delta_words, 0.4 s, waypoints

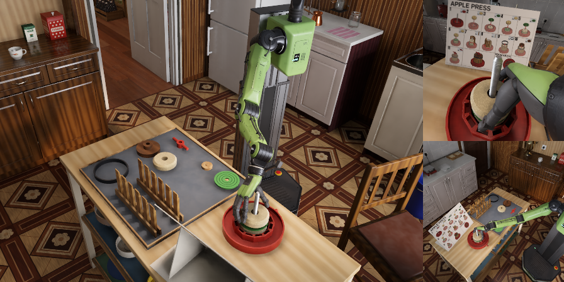R 192 1009 937, 26 89 -37, -78 -3 -63, 96, tips 15 -17 121, 21 107 124, 3 112 122, -13 111 119. Base. Camera 1093, 2 59 80, 100 -3 0

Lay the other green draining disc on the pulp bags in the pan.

R left 7 up 29 away 8 cw 3t499500500i500504498m500500500r500500500 B500500500
